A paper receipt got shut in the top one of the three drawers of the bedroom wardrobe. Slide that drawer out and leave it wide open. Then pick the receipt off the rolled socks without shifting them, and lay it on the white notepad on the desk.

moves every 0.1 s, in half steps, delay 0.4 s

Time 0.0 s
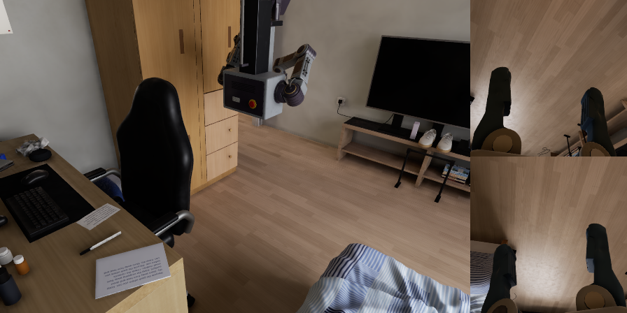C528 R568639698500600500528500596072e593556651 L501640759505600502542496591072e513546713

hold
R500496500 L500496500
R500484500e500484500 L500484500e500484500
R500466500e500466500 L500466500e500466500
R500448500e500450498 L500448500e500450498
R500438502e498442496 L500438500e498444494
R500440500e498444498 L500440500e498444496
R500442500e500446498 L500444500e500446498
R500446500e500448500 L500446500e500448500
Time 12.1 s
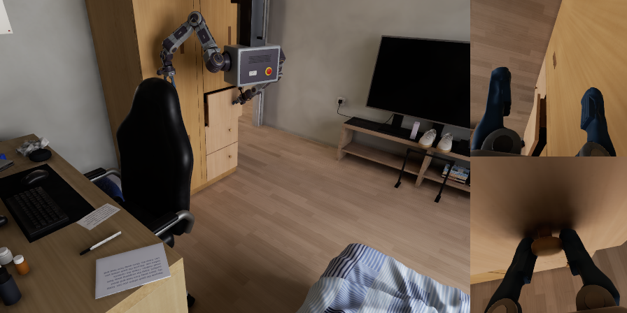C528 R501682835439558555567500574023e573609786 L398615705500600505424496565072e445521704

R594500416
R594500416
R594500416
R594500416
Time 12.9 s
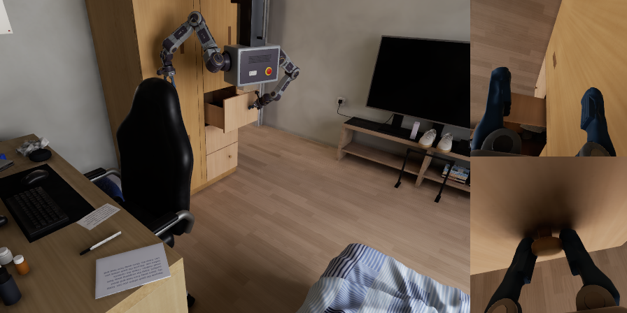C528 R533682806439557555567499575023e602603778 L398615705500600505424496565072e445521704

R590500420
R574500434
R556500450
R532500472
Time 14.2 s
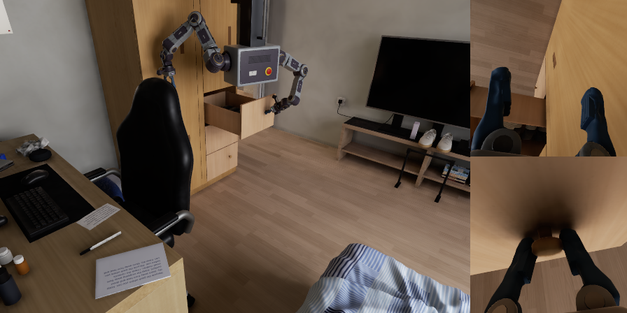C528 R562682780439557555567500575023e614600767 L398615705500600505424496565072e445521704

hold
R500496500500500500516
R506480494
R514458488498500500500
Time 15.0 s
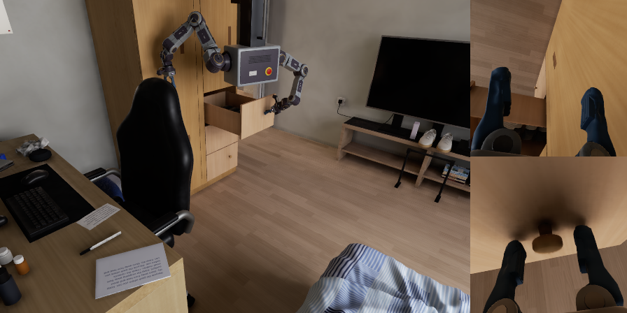C528 R562680779439557555567500574058e615598767 L398615705500600505424496565072e445521704

R522394518462486516500e524330466
R520394520458484518500e508340458
R516396522458484516500e492358460
R510402532458488514500
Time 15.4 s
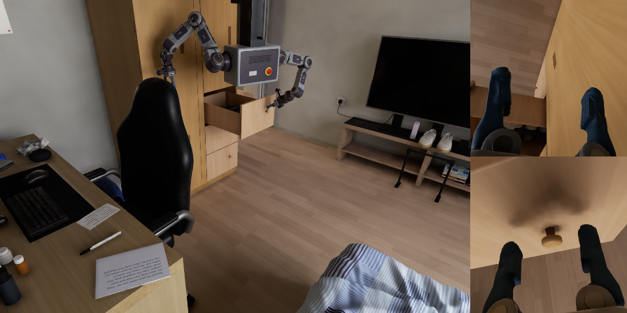C528 R567667778437560550565505575058e621583767 L398615705500600505424496565072e445521704

R486422554462498510500
R458450580468510506500
R434478596478520500500
R422500602484526496500e500540532
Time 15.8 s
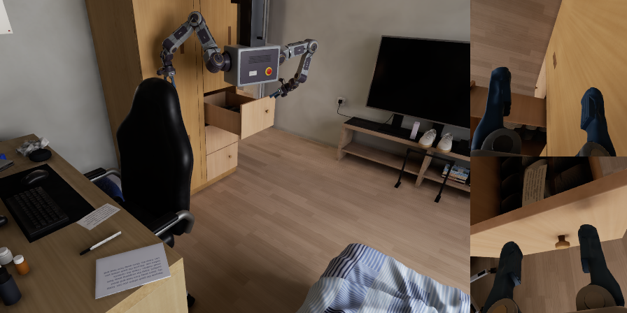C528 R570649781428562531558528577058e623556761 L398615705500600505424496565072e445521704

R420510600490528494500
R422514596492528492500
R436510580494524494500
R452506560496518494500
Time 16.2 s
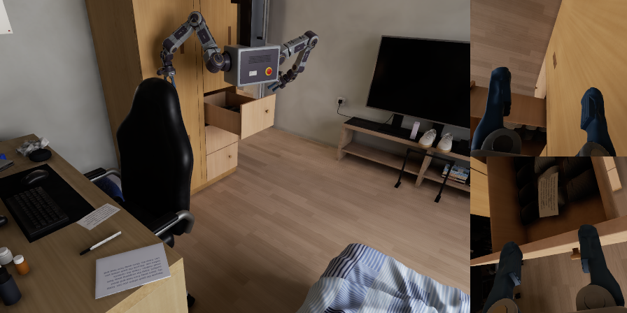C528 R563639795427565521560546566058e622551760 L398615705500600505424496565072e445521704

R474504534498512496500
hold
hold
hold
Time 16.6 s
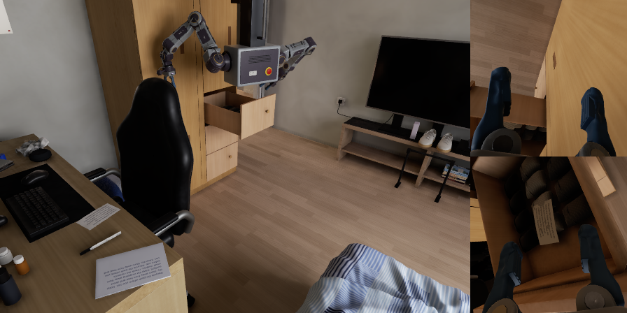C528 R552641809432568527569547555058e622559766 L398615705499600505424496565072e445521704

R490518492494498498500
R480536484486494496500
R468562472476488494500
R460578462468484494500
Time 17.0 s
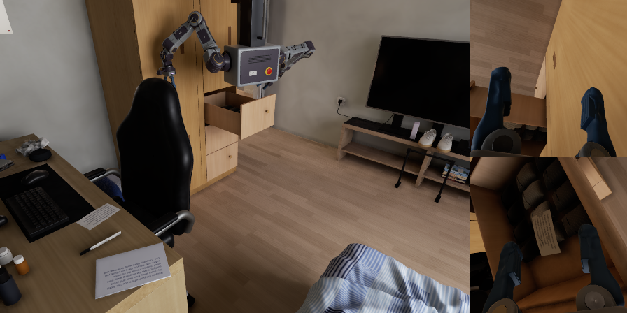C528 R549642813435570530573546551058e621563768 L398615705500600505424496565072e445521704

R454592454462482492500
R450596450460482490500
R448598448458480490500e444610532
R448598450458480490500
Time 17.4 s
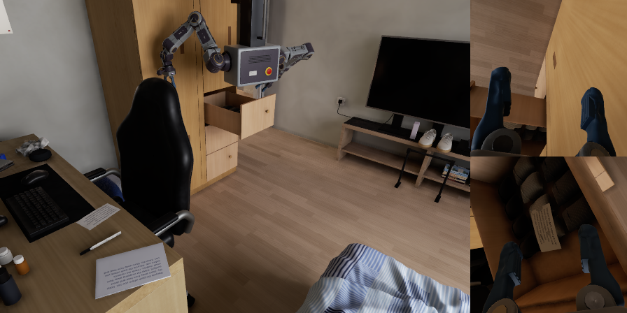C528 R546647811435572523572548550058e620568770 L398615705500600505424496565072e445521704

R452596452460482490500
R454590454462482490500
R462572462470486492500
R470552470476488494500
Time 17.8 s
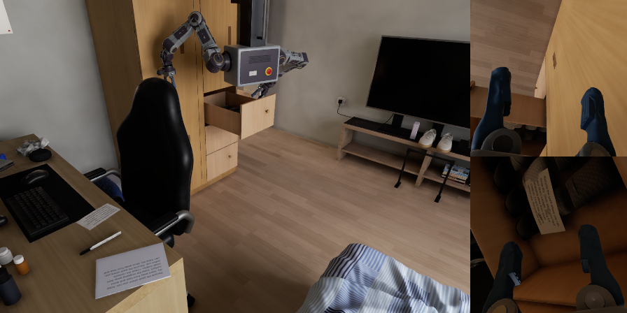C528 R538663803437578499569556546058e613585776 L398615705499600505424496565072e445521704

R484530484
R492514492
hold
hold
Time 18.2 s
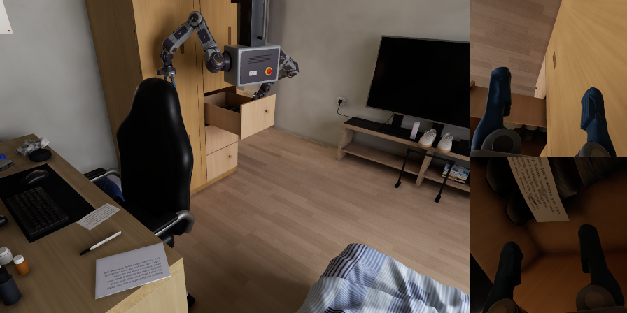C528 R530679795442577475567563539058e600601780 L398615705499600505424496565072e445521704

hold
R496514498500502500500
R492530496500504500500
R486548492500506500500
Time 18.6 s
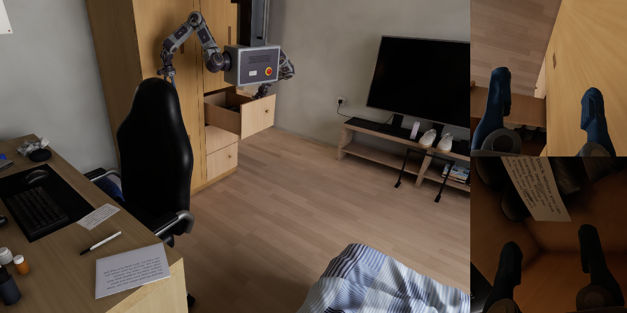C528 R528682793444577469567564537058e595604782 L398615705500600505424496565072e445521704

R484558490500506500500
R482554488500506500500
R480546488
R478532488
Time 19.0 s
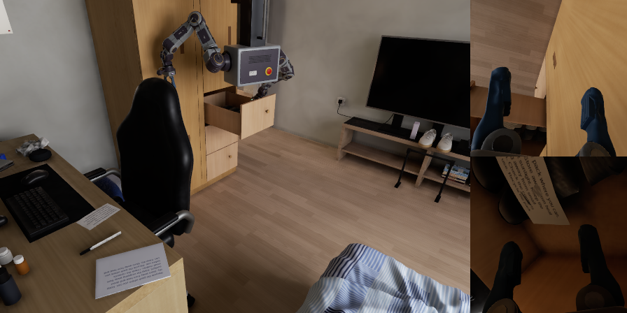C528 R527685793443576469567564536058e594605782 L398615705500600505424496565072e445521704

R478522490
R484512492
hold
hold
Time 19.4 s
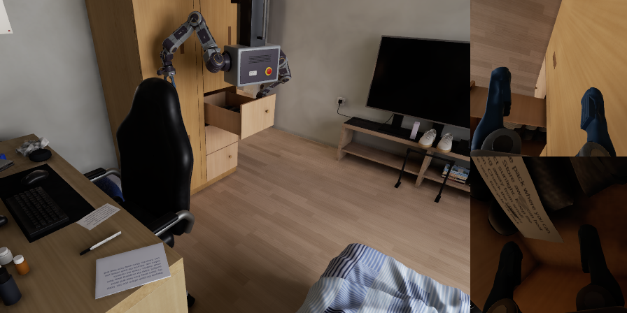C528 R524694791442576470568565534058e589610780 L398615705499600505424496565072e445521704

R500500500500502500478
hold
hold
hold
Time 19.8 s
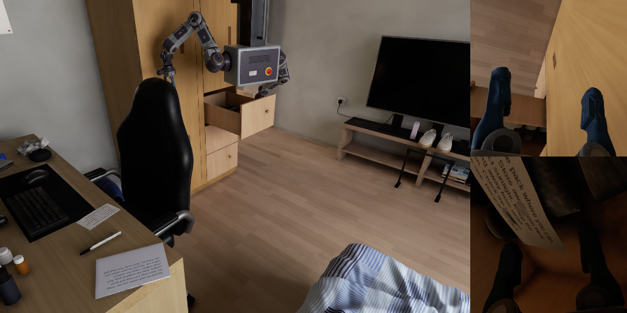C528 R521696790442576471568565534058e586612780 L398615705500600505424496565072e445521704

hold
hold
R500500500502500500482
R500498502
R500496502500500500468
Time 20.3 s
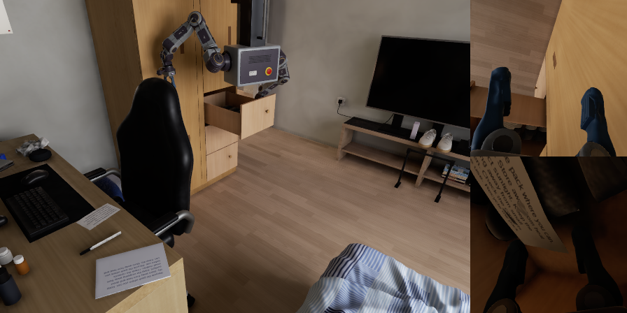C528 R521696790442576471569565534042e587612780 L398615705500600505424496565072e445521704

R500492500
R500490500
R500488500
R500486500
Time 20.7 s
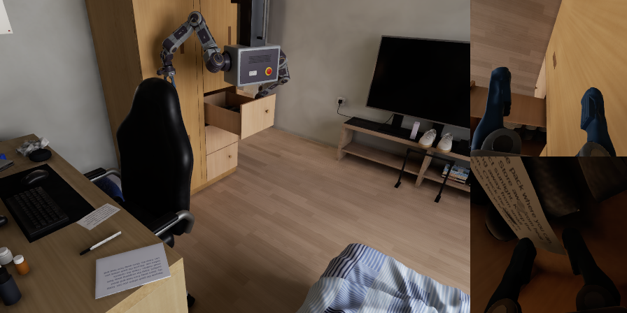C528 R521696790442577472569564534024e587612780 L398615705500600505424496565072e445521704

R500486500
R500486500
hold
hold
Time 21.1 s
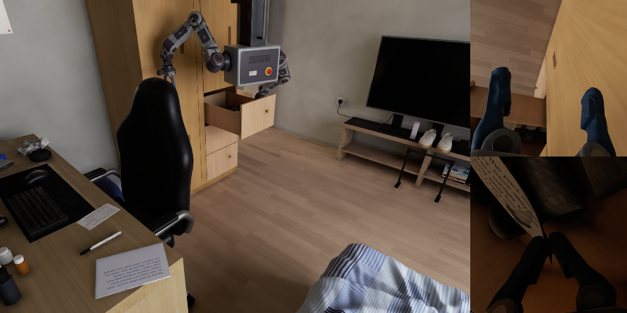C528 R521695790442576472569564534002e588612780 L398615705500600505424496565072e445521704

R500498498
hold
hold
hold
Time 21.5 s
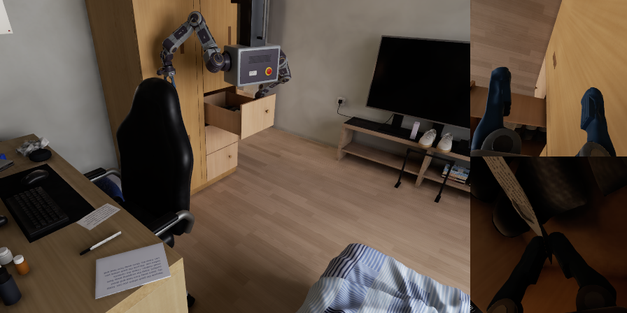C528 R521692790442577472569564534001e589611780 L398615705500600505424496565072e445521704

hold
hold
R500480500
R500456500e524486500
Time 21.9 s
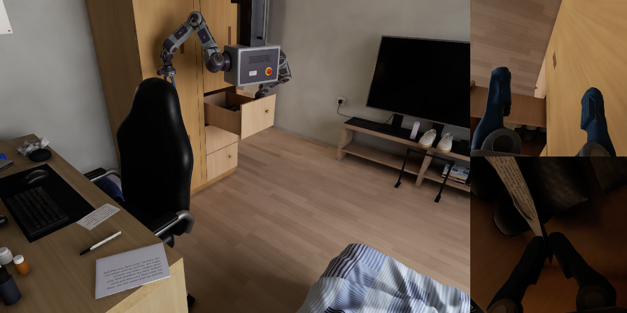C528 R521692790442576471569564534001e589610780 L398615705500600505424496565072e445521704

R500426502
R500406500
R496392500
R492384500
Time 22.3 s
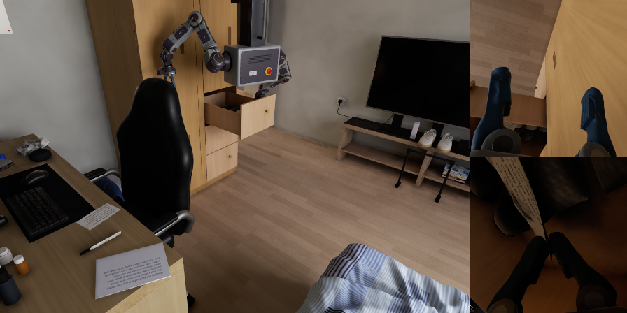C528 R521692789442576471569564534001e590610780 L398615705500600505424496565072e445521704

R482382500500500504500
R470384498500502506500
R452388496500502510500
R434392496500504512500
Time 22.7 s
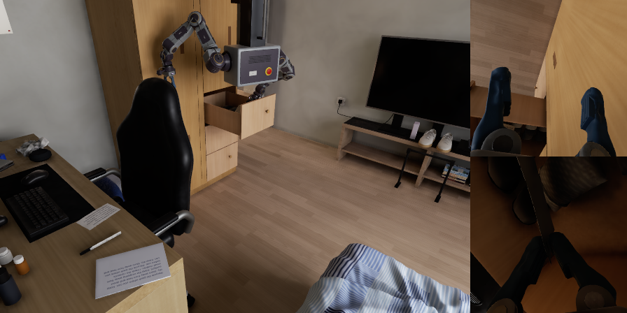C528 R521677790442577472569564534001e596604781 L398615705500600505424496565072e445521704

R420398496502506516500
R410402496502508518500e468484526
R408406494502508518500
R406406496502508518500
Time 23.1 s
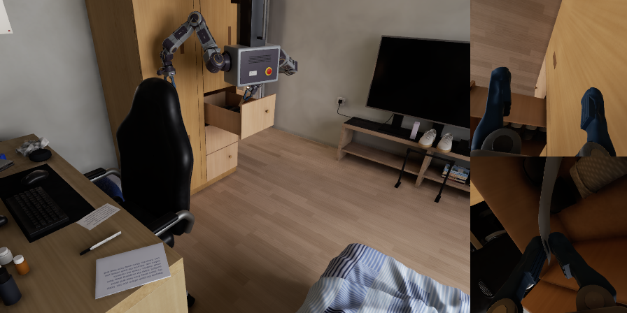C528 R516655790439575474567566534001e599596784 L398615705500600505424496565072e445521704

R408410496502508518500
R414416496504506518500
R432430496502506514500
R450448496502504510500
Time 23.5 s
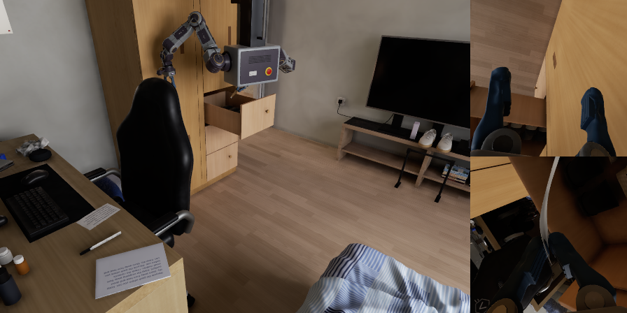C528 R503641789433570477563571532001e595594787 L398615705500600505424496565072e445521704

R470470498
R486486498500502504500
R496496500
hold
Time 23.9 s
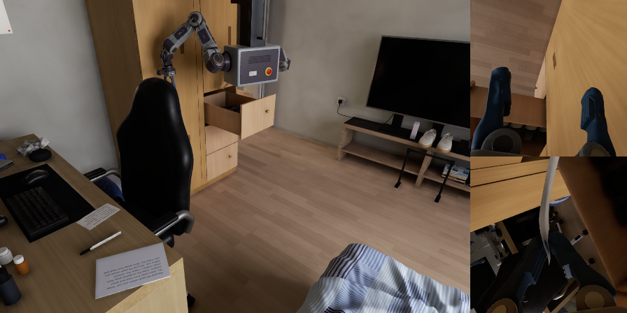C528 R488627789425564481557576531001e587593791 L398615705499600505424496565072e446521704

hold
hold
hold
hold
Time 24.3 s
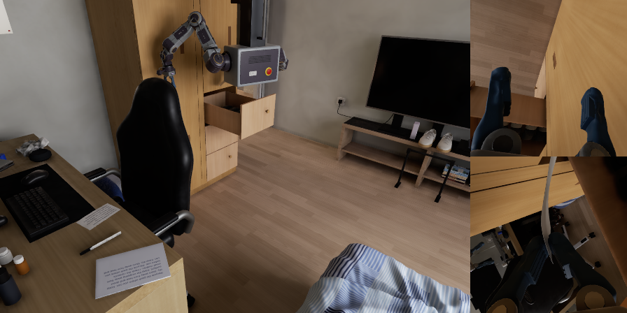C528 R484623788423562482556577530001e584593792 L398615705500600505424496565072e446521704

hold
hold
hold
hold
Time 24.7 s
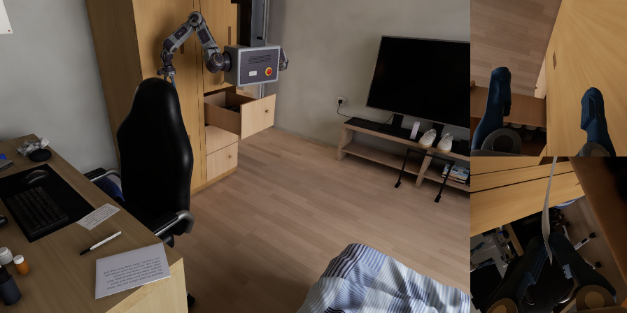C528 R484623789423562483555578530001e584593792 L398615705500600505424496565072e445521704

hold
hold
hold
hold
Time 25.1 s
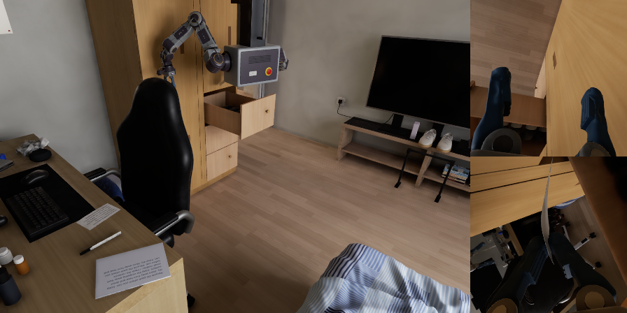C528 R484623789423562483555578530001e584593792 L398615705500600505424496565072e445521704

hold
hold
hold
hold
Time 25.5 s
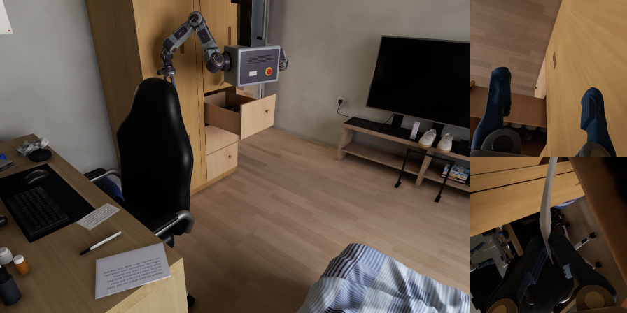C528 R484623789423562483555578530001e584593792 L398615705500600505424496565072e445521704

hold
hold
hold
hold
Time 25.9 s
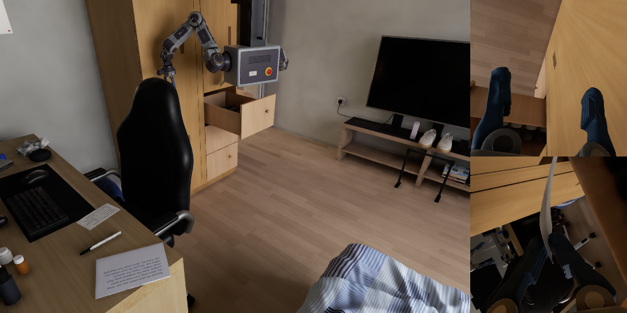C528 R484623789423562483555578530001e584593792 L398615705500600505424496565072e445521704

hold
hold
hold
hold
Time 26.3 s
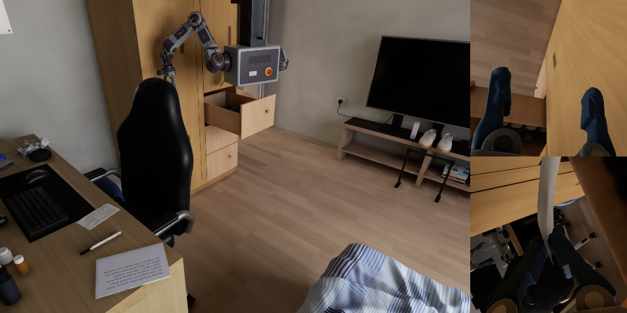C528 R484623789423562483555578530001e584593792 L398615705500600505424496565072e445521704

hold
hold
hold
hold
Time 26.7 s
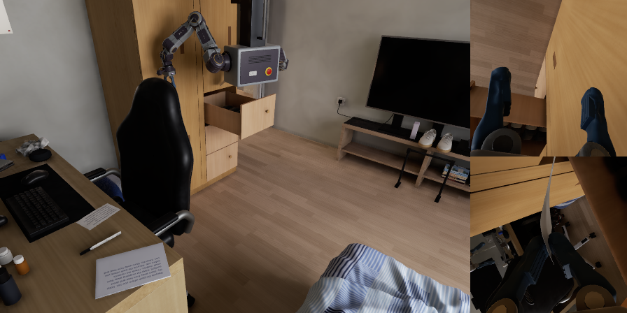C528 R484623789423562483555578530001e584593792 L398615705500600505424496565072e445521704

hold
hold
hold
hold
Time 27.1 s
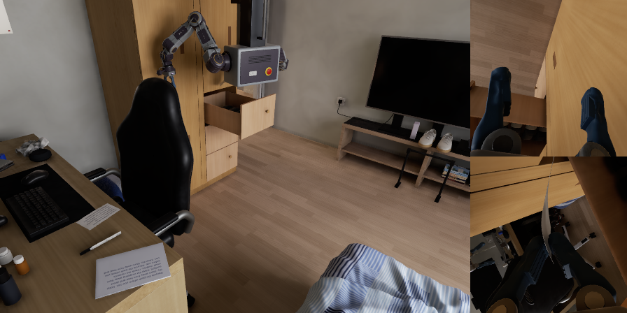C528 R484623789423562483555578530001e584593792 L398615705500600505424496565072e445521704

hold
hold
hold
hold
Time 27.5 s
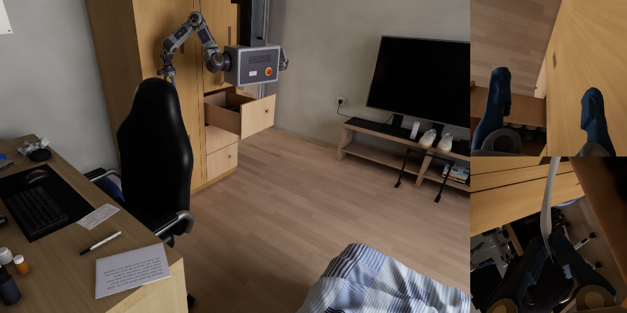C528 R484623789423562483555578530001e584593792 L398615705500600505424496565072e445521704

hold
hold
hold
hold
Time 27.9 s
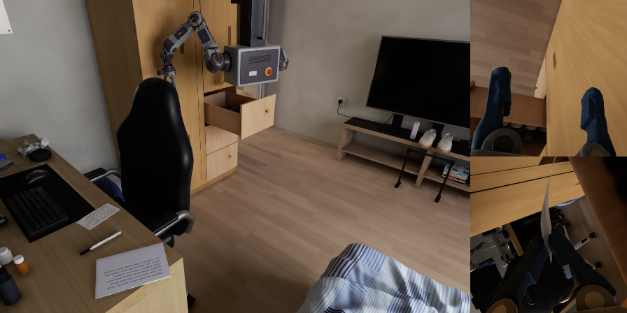C528 R484623789423562483555578530001e584593792 L398615705500600505424496565072e445521704

hold
hold
hold
hold
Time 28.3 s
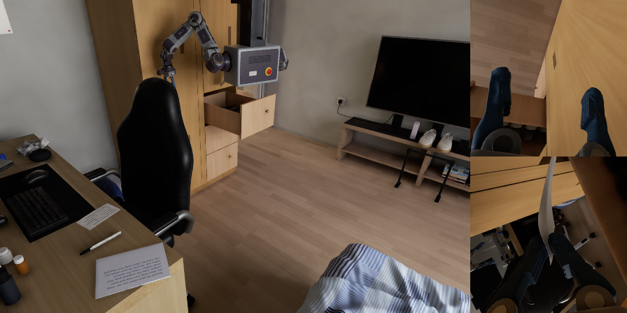C528 R484623789423562483555578530001e584593792 L398615705500600505424496565072e445521704

hold
hold
hold
hold
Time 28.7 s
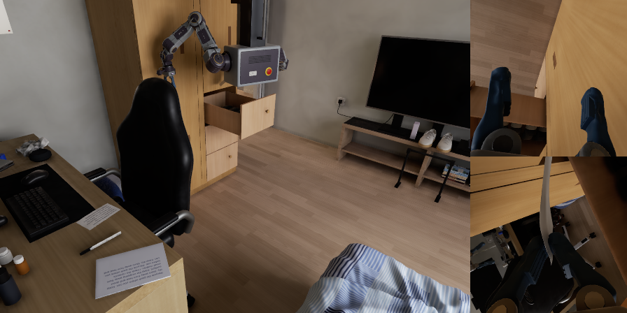C528 R484623789423562483555578530001e584593792 L398615705500600505424496565072e445521704

hold
hold
hold
hold
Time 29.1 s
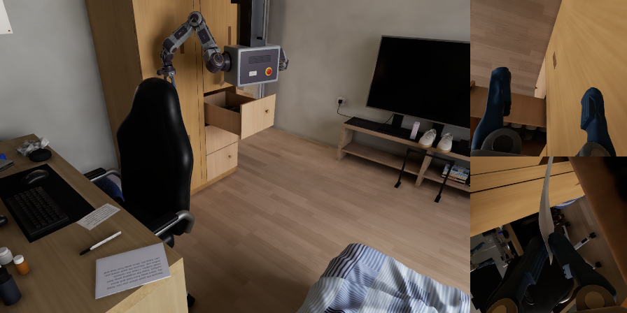C528 R484623789423562483555578530001e584593792 L398615705500600505424496565072e445521704

hold
hold
hold
hold
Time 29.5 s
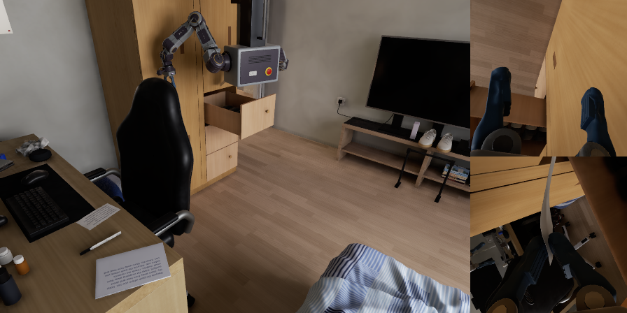C528 R484623789423562483555578530001e584593792 L398615705500600505424496565072e445521704

hold
hold
hold
hold
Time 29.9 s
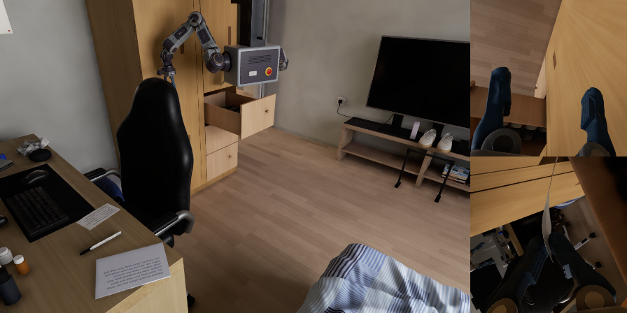C528 R484623789423562483555578530001e584593792 L398615705500600505424496565072e445521704

hold
hold
hold
hold
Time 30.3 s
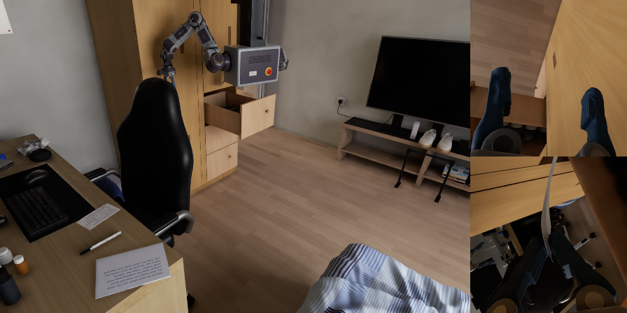C528 R484623789423562483555578530001e584593792 L398615705500600505424496565072e445521704

B499500501
B494500506
B486499516
B475497528
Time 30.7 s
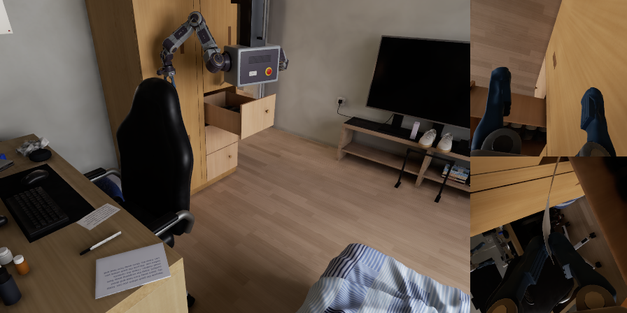C528 R484623789423562483555578530001e584593792 L398615705500600505424496565072e445521704

B466496540
B457495550
B450494558
B444492565
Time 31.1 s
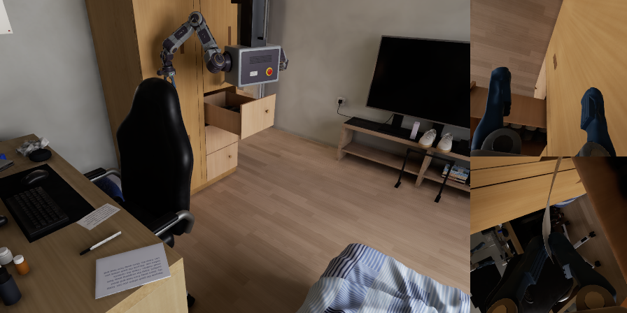C528 R484623786424562481555578532001e584593791 L399615700499600505422496563072e447521700

B439491571
B435490576
B433490579
B432490580
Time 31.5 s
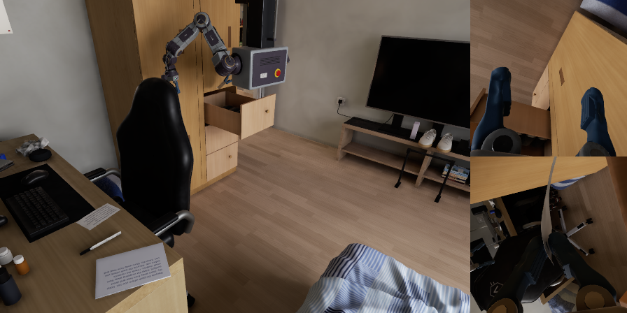C528 R483623766427562470550578539001e581593785 L411615669499600505414496551072e458521676

B433490578
B435490576
B439491572
B444492566
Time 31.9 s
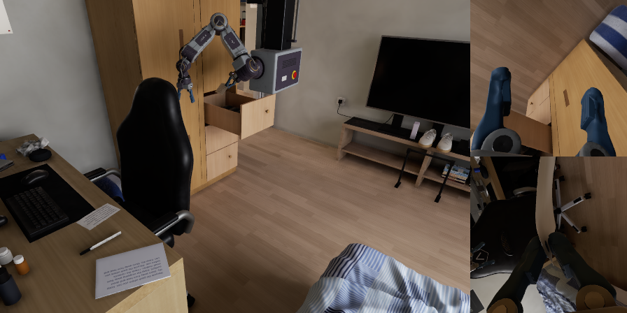C528 R488623730437562453538578550001e578593773 L443615618497600505404496528072e491521633

B450493559
B457494550
B465496541
B474498530
